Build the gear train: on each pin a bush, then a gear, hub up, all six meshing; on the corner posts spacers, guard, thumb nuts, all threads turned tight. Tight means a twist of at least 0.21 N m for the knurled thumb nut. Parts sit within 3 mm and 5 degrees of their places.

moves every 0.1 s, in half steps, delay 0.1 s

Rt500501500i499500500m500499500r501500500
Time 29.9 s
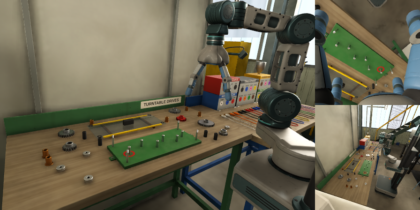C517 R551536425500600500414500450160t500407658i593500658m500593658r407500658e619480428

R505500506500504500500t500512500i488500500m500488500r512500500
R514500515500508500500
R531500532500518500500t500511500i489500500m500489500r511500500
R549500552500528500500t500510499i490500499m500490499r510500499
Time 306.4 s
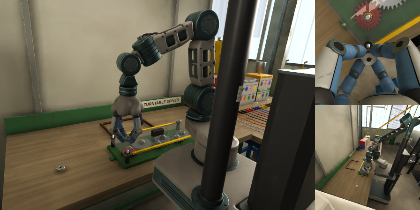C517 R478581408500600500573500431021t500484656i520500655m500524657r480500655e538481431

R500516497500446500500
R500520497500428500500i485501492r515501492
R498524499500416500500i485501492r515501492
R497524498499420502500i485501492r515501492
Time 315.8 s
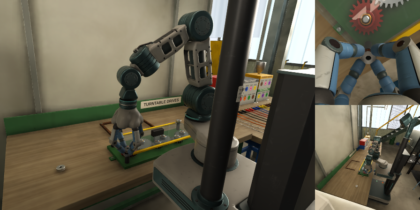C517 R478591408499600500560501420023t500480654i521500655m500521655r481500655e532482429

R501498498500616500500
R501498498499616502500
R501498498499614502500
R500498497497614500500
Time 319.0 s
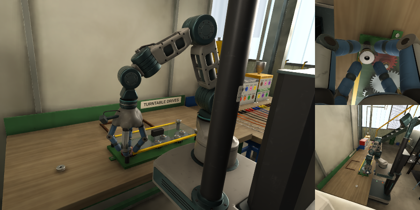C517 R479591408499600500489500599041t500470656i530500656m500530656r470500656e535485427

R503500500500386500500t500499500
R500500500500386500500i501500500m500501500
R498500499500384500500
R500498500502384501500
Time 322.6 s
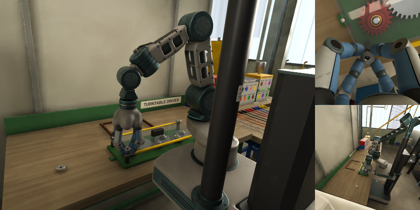C517 R479592408500600500582500443023t500479656i520500657m500521657r479500657e532483428

R500498500499616502500
R500498500499616502500
R500498500500614500500
R500498500500614500500
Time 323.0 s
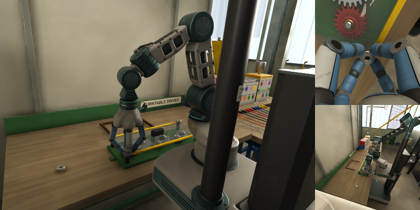C517 R479592408500600500513500401022t500479656i520500656m500520657r480500657e533483428

R500500500500616500500
R500500500500616500500
R500498500500616500500
R500498500500614500500
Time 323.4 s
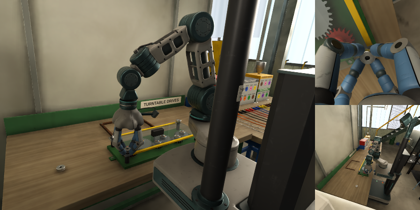C517 R479592408500600501436500423022t500479656i520500656m500520657r480500657e533483428

R500500500499614502500e510508497
R500500500499616502500
R500498500499616502500
R500500500500616500500
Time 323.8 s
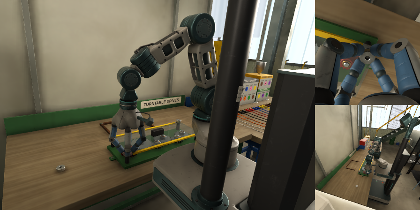C517 R479592408499600501400500494022t500480656i520500656m500520657r480500657e534485427

R500498500500616500500
R500498500499616502500
R500500500499614502500
R500500500499614502500
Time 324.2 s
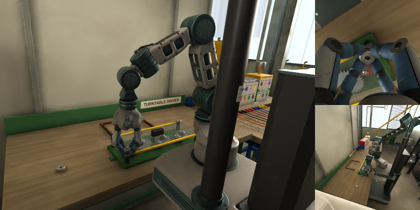C517 R479592408500600501428499570022t500479656i520500656m500520657r480500657e534485427

R500498500500616500500
R500498500500616500500e509508494
R500500500499614502500
R500500500499614502500
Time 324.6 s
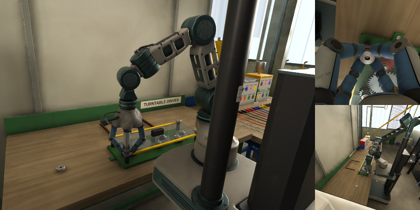C517 R479592408500600501502499600022t500479656i520500656m500520657r480500657e535486426

R500500500499616502500
R500498500500608500500t500510495i485500492m500483491r517500491
R500498500500568500500t500503499i495500498m500494498r506500498
Rt500499500i501500500m500501500r499500500
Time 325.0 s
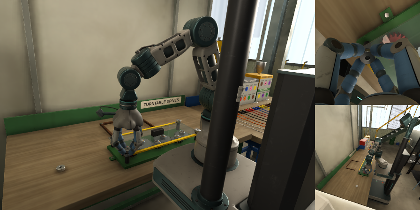C517 R479592408500600500573500568022t500479656i520500656m500520657r480500657e536487426

Rt500497500i503500500m500503500r497500500
R500498500500488500500t500495500i505500500m500505500r495500500
R500498500500450500500t500489500i511500500m500511499r488500499
R500498500500410500500t500491501r490500500
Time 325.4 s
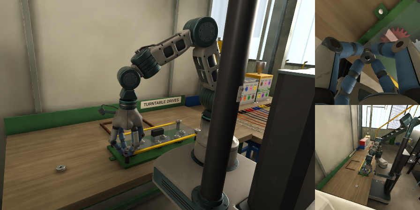C517 R479592408500600500579500562028t500476657i523500657m500524658r477500657e536487426

R500500500500390500500i507500501m500507500r493500500
R500500500500386500500m500502500
R500500500500386500500
R502500501500386500500
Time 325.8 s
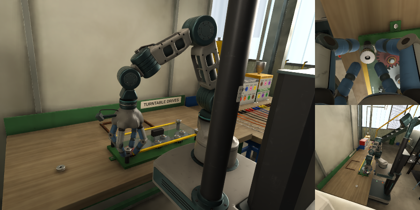C517 R479591407500600500520500598046t500468658i532500658m500533657r468500657e535486427

R500500500500384500500
R500500500500384500500e498500499
R500500500501384498500
R502500501501386498500
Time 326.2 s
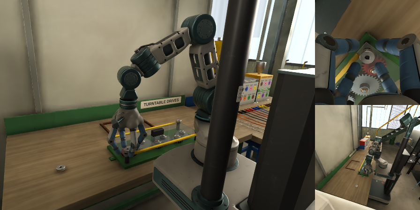C517 R479591407500600500441500581046t500468658i533500658m500533657r468500657e535485427

R500500500500386500500
R500500500500386500500
R500500500500384500500
R498500499500384500500
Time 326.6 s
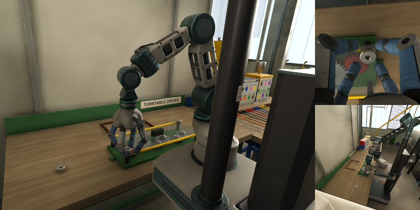C517 R479591408500600500401500512046t500468658i533500658m500533657r468500657e534484428

R500500500500386500500
R502500501502386501500
R500500500503384500500
R500500500501384498500
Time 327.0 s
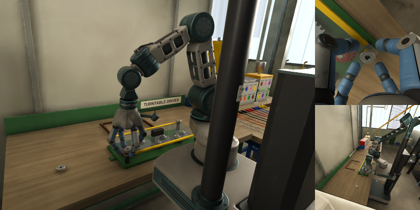C517 R479591408499600500424500435046t500468658i533500658m500533657r468500657e533483428

R500500500501386498500
R500498500500386500500e503502500
R500500500500386500500
R500500500500384500500t500505500i494500500m500496500r504500500
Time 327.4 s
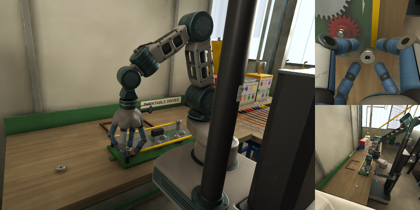C517 R479591408500600500495500400046t500468658i533500658m500533657r468500657e533483428

R500500500500384500500
R500500500500386500500t500505500m500496500r504500500
R502500501500386500500t500502499i496500498m500497499r503500499
R500500500500386500500t500507498i490500496m500490497r510500497
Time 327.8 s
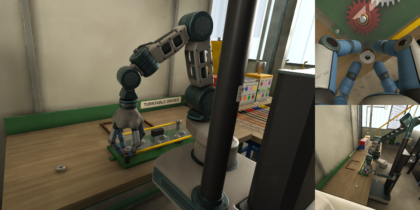C517 R479592408500600500570500429038t500472658i528500658m500529657r471500657e532483429

R498500499502384501500t500501500i500500499m500498500r501500500
R500500500502392501500t500499501i502500501m500500501r500500501
R500500500500430500500i505500502
hold
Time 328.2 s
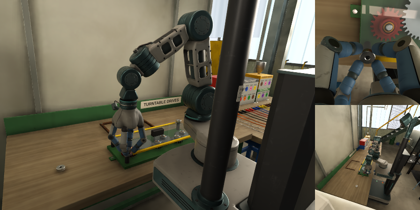C517 R479592408500600500600500502031t500475657i525500656m500525656r475500656e532482429

R500500500500496500500i501500501
hold
hold
R502500501500502500500t500506500i494500500m500495500r505500500
R502500501500504500500
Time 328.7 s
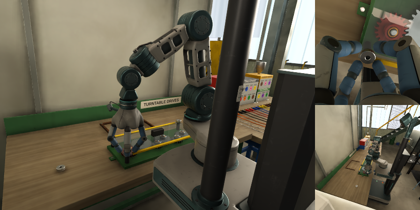C517 R479592408500600500599500514034t500473658i527500658m500526657r473500657e532482429

R500500500500504500500t500506500i494500500m500495500r505500500
R500500500500512500500i494500500m500495500r505500500
R500500500500548500500t500500499i494500500m500499500r505500500
R500500500500588500500t500504498i495500498m500495498r504500498
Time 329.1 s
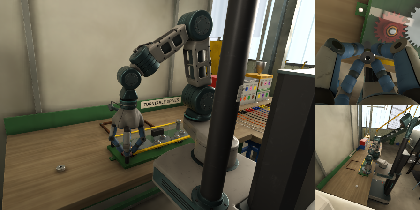C517 R479592408500600500600500505025t500478658i521500658m500522658r478500658e532482429

R500500500500610500500t500510495i487500493m500487493r513500493
R500500500500614500500t500516493i479500488m500479489r521500489e504506498
R500500500500616500500t500516492i477500486m500477487r522500487
R501500498500616500500i478500488m500478488r522500488
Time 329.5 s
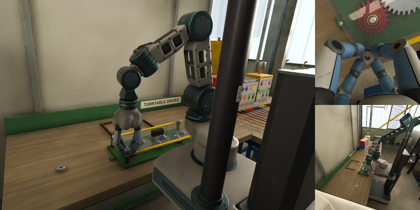C517 R479592408500600501576500435022t500480657i520500658m500521657r479500657e532483429

R500500500500616500500t500515493
R500498500500614500500i479500488
R500498500500614500500
R500498500500616500500
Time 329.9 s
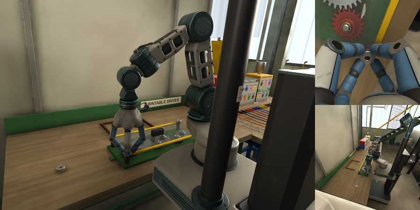C517 R479592408500600500504500400022t500480657i519500657m500521657r480500657e532483428

R500498500500616500500
R500498500499616502500
R500498500499616502500e507506497
R500498500500616500500
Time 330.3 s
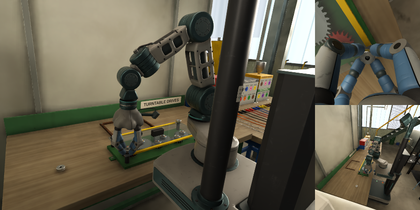C517 R479592408500600500429500430022t500480657i519500657m500521657r480500657e533483428

R500498500500614500500
R500498500500614500500
R500498500500616500500
R499498502500616500500
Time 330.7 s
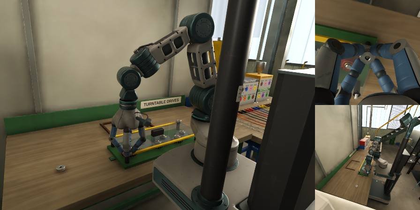C517 R479592407500600500400500504022t500480657i519500657m500521657r480500657e533484428

R499498502500616500500e510506497
R502498501499616502500
R502498501500616503500
R502498501500614500500
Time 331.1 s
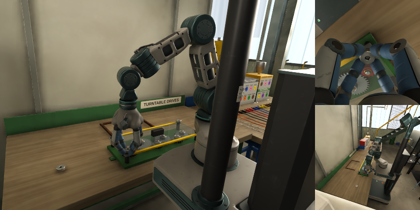C517 R479592407500600500436500577022t500480657i520500657m500521657r480500657e534485427

R502498501500614500500
R502498501500616500500
R502498501500616500500
R502498501500616500500
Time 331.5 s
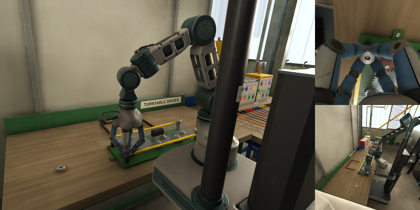C517 R479592407500600500512500599022t500480657i519500657m500521657r480500657e535486427

R502498501500614500500e510508492
R502498501500606500500t500511495i483500491m499483491r517500491
R503498500502568501500t500504498i494500497m500494497r506500497
Rt500499500i501500500m500501500r499500500
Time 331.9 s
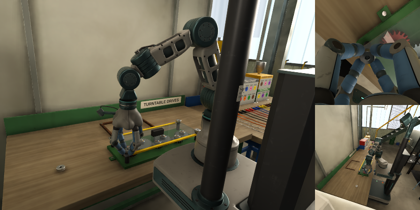C517 R479592408500600500578500563022t500480657i520500657m500521657r480500657e536487426

R501496498500502500500t500497500i503500500m500503500r497500500
R500496500500488500500t500495500i505500500m500505500r495500500
R500496500500450500500t500489500i512500500m500512500r489500500
R500498500500412500500i511500500m500509500r491500500
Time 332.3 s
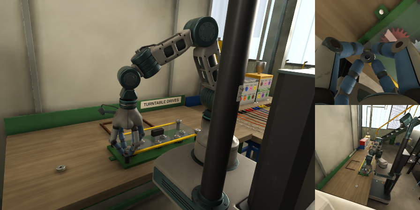C517 R479591408500600500576500565030t500475657i524500658m500525657r476500657e537487425

R500500500500390500500t500494500i507500500m500506500
R500500500500386500500
R500500500500384500500
R500500500500384500500
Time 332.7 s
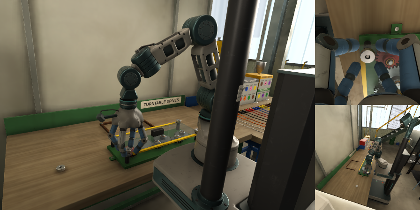C517 R479591408500600500510500600046t500467657i532500658m500532657r468500657e536486426

R500500500501384498500
R500500500501386498500
R500500500500386500500
R502500501500386500500e502500501
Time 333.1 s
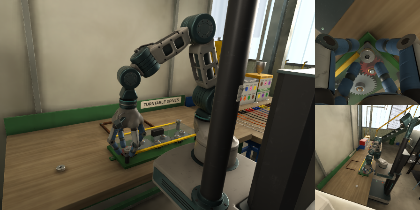C517 R479591407500600500434500575046t500468657i532500658m500532657r468500657e534485427

R500498500500384500500
R500498500500384500500
R500500500501386498500
R500502500501386498500
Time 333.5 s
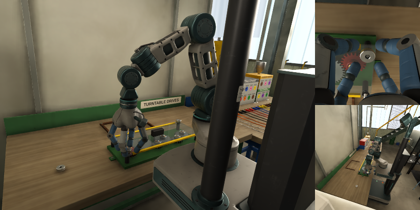C517 R479591408500600500400500502046t500468657i532500658m500532657r468500657e534484428

R500500500500384500500
R500500500500384500500
R500500500500386500500
R500500500500386500500
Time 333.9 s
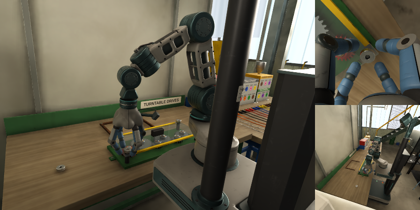C517 R479591408500600500431500428046t500468657i532500658m500532657r468500657e533483428

R500500500500386500500
R500500500500386500500
R500500500503384500500
R500500500502384501500t500505500i495500500m500495500r505500500
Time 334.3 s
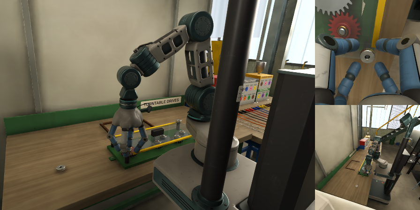C517 R479591408500600500505500400046t500468657i532500658m500532657r468500657e533483429

R500498500500386500500
R500500500500386500500t500505500i495500500
R500500500500384500500t500504499i494500498m500494498r505500498
R500500500500384500500t500501500i499500500m500499500r501500500
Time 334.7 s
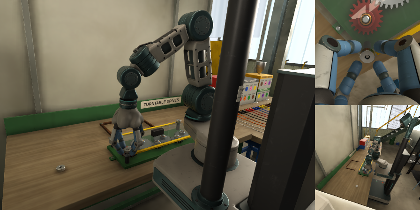C517 R479591408500600500577500436036t500473657i528500658m500528657r472500657e532482429

R500500500500386500500
R500500500500394500500m500501501
R500500500500430500500
hold
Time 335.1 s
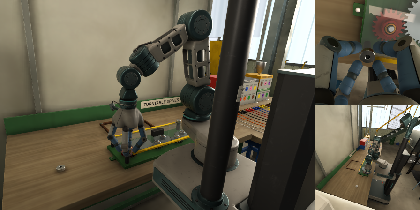C517 R479591408500600500600500508035t500473657i527500658m500527657r473500657e532482429

hold
hold
R500502500t500505500i495500500m500495500r505500500
R500504500502504501500
Rt500505500i495500500m500495500
